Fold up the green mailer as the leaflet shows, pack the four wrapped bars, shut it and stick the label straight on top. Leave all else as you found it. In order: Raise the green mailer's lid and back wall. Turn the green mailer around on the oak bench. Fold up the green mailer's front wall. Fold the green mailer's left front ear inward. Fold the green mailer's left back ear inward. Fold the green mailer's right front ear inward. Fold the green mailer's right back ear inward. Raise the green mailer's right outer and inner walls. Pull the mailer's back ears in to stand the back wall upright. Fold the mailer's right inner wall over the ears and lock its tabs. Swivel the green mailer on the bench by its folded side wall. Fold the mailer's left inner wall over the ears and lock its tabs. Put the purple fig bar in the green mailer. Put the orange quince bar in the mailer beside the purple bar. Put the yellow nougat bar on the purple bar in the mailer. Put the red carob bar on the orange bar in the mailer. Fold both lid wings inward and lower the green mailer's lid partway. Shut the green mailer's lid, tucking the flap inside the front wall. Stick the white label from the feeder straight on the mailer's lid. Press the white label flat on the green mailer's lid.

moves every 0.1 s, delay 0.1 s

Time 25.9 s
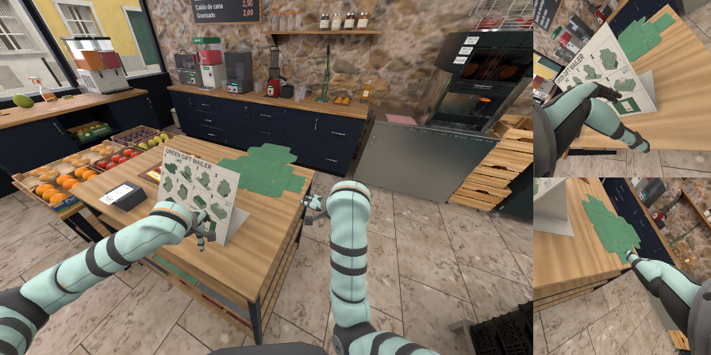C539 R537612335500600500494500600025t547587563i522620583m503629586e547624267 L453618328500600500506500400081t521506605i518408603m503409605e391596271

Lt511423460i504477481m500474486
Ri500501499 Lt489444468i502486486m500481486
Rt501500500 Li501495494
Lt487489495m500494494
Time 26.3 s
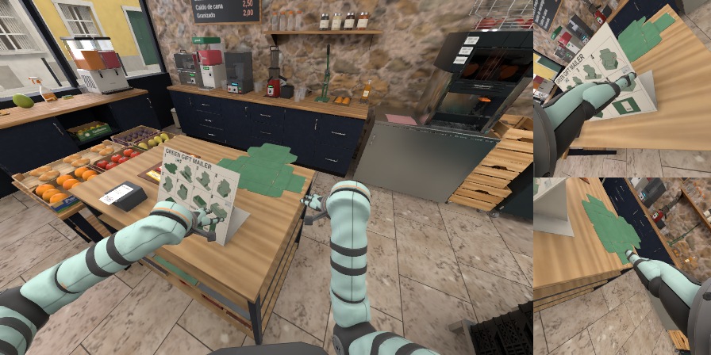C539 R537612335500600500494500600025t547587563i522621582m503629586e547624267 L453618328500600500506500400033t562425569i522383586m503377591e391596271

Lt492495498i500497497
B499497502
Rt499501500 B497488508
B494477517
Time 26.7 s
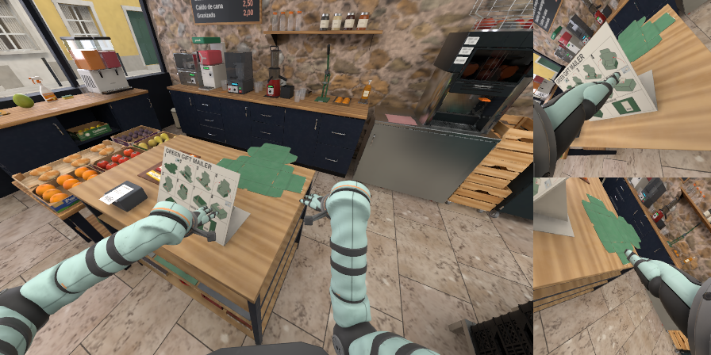C539 R538612335500600500494500600025t548587563i522621581m503629586e548624267 L453618328500600500506500400025t548414564i522381583m503371586e392596271

Lt500499499 B491466525
Li500499499 B489455531
B488447536
L503498499t501500500 B487442541
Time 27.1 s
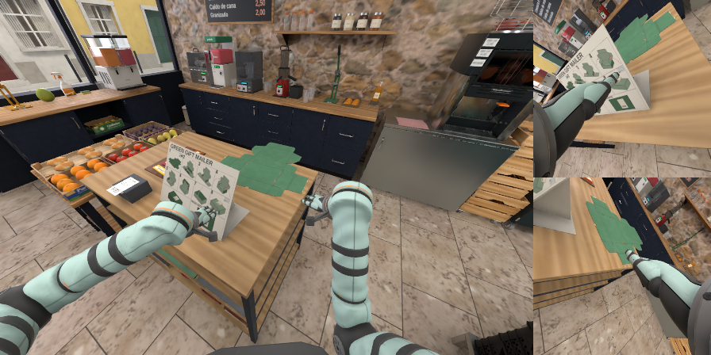C539 R539612335500600500494500600025t547587563i522621581m503629586e549624267 L455618327501600500506500400025t547413563i522380582m503371586e394596271

B486439544
B486438544
B486440543
Lt499499500 B486443540
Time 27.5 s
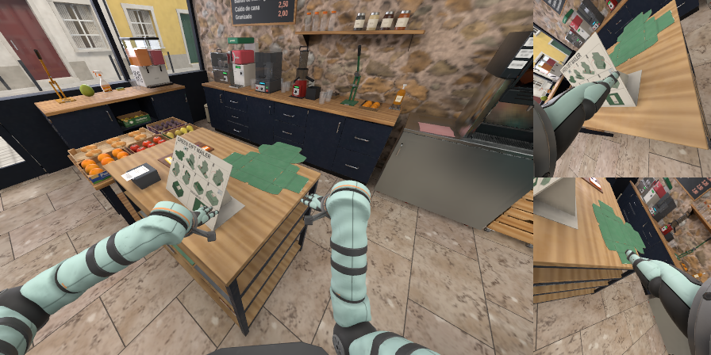C539 R537612336500600500494500600025t547587563i522621581m503629586e547624268 L453618328500600500506500400026t548413563i522379581m503371586e391596271

B488449535
B490458530
B492467523
B494478515
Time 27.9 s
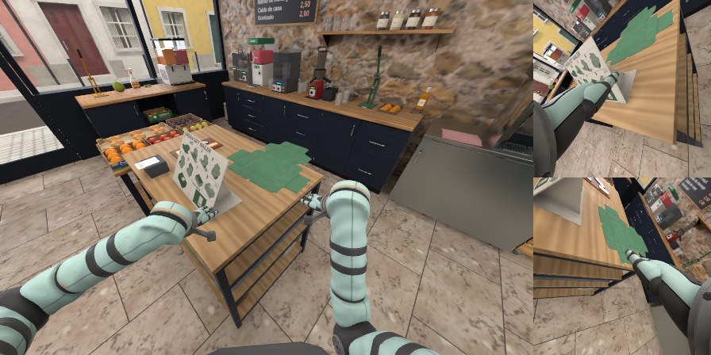C539 R537612336500600500494500600025t547587563i522621581m503629586e545624268 L452618328500600500506500400025t547413562i522379581m503371586e389596271

B497490507
B501495504
B504491507
B508483512
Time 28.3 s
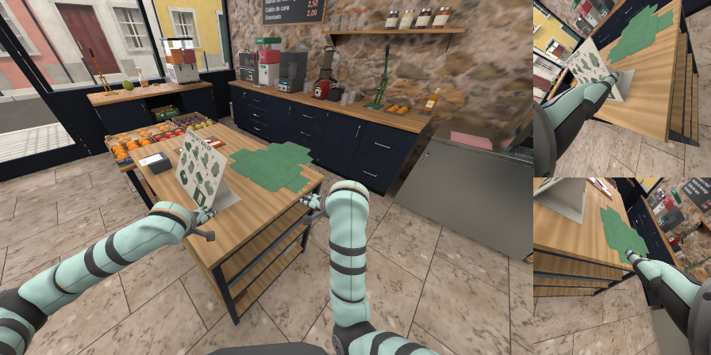C539 R537612336500600500494500600025t547587563i522621581m503629586e546624268 L452618328500600500506500400025t547413562i522379581m503371586e390596271

B511474518
B514466524
B517460528
B520454532
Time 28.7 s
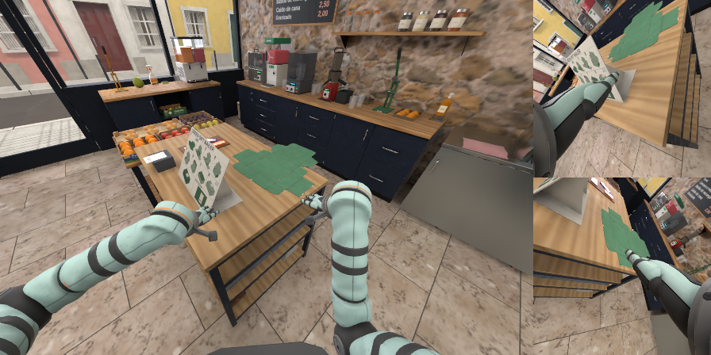C539 R539612336500600500494500600025t547587563i522621581m503629586e549624268 L454618328500600500506500400025t547413562i522379581m503371586e393596272

B522449536
B524445540
B526441542
B527438544
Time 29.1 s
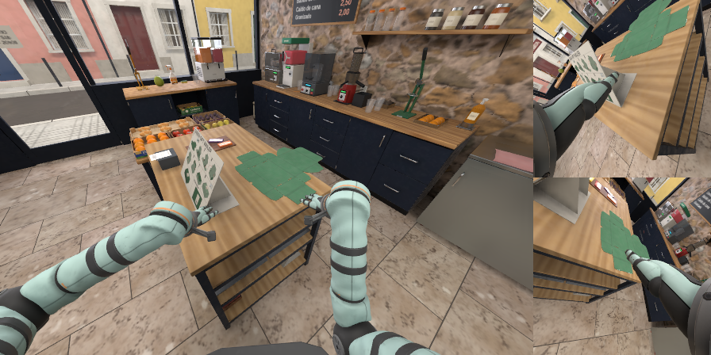C539 R538612336500600500494500600025t547587563i522621581m503629586e548624268 L453618328500600500506500400025t547413562i522379581m503371586e392596271

B528437544
B528438544
B527439544
B526440542
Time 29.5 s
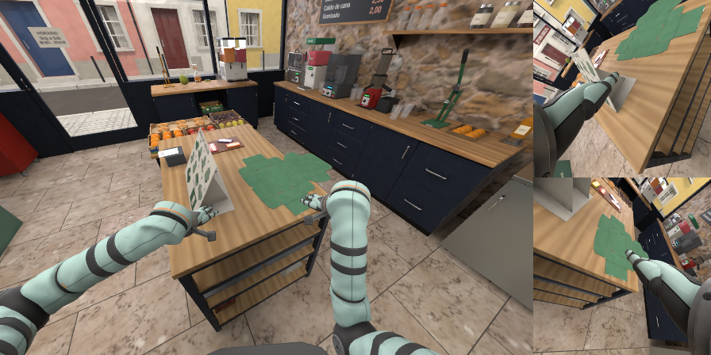C539 R537612336500600500494500600025t547587563i522621581m503629586e546624268 L453618328500600500506500400025t547413562i522379581m503371586e390596271

B525443540
B523448537
B520453533
B517459529
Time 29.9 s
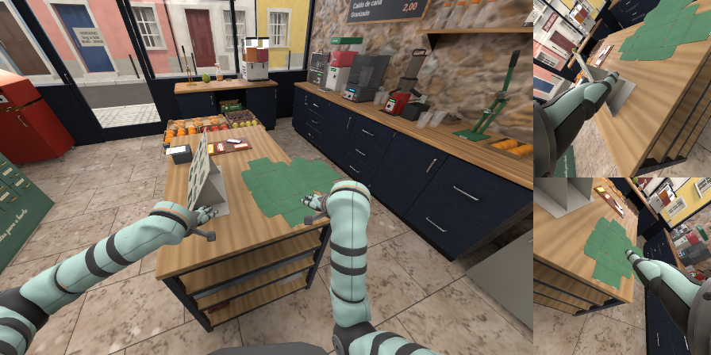C539 R537612336500600500494500600025t547587563i522621581m503629586e546624267 L453618328500600500506500400025t547413562i522379581m503371586e390596270

B515465525
B512472520
B508480514
B504489508
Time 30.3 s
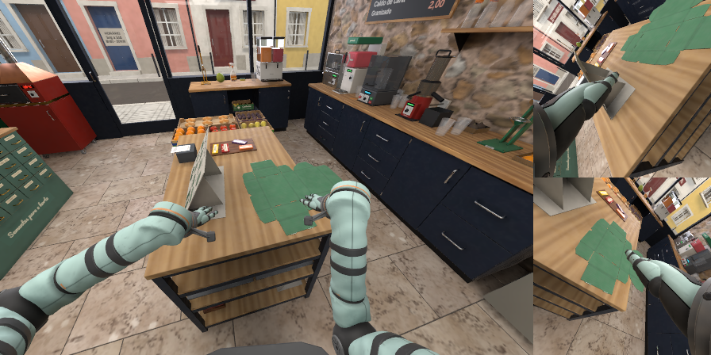C539 R537612335500600500494500600025t547587563i522621581m503629586e547624268 L452618327500600500506500400025t547413562i522379581m503371586e391596270

B502495503
B502494503
B505488507
B508479511
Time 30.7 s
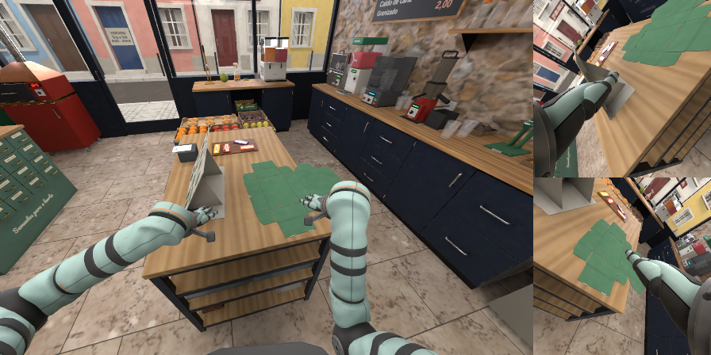C539 R537612335500600500494500600025t547587563i522621581m503629586e547624267 L453618327500600500506500400025t547413562i522379581m503371586e391596271

B511471515
B514463519
B517456522
B520451525
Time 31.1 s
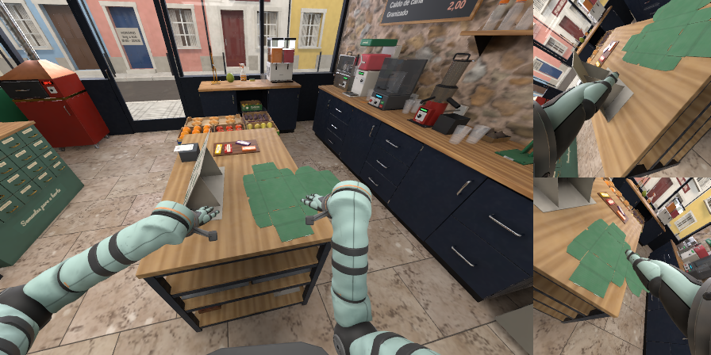C539 R538612336500600500494500600025t547587563i522621581m503629586e549624268 L454618328500600500506500400025t547413562i522379581m503371586e393596272

B522447528
B523442530
B524439531
B526438532
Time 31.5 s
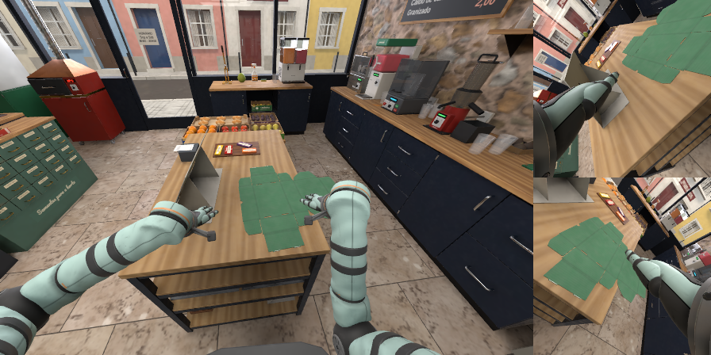C539 R538612336500600500494500600025t547587563i522621581m503629586e548624268 L453618328500600500506500400025t547413562i522379581m503371586e392596271

B526437533
B526437533
B525438532
B524440531
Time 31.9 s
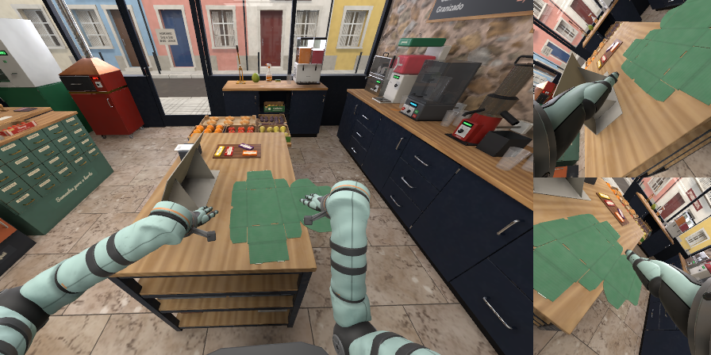C539 R537612336500600500494500600025t547587563i522621581m503629586e546624267 L453618328500600500506500400025t547413562i522379581m503371586e390596271

B522444529
B520449526
B518455523
B516461520
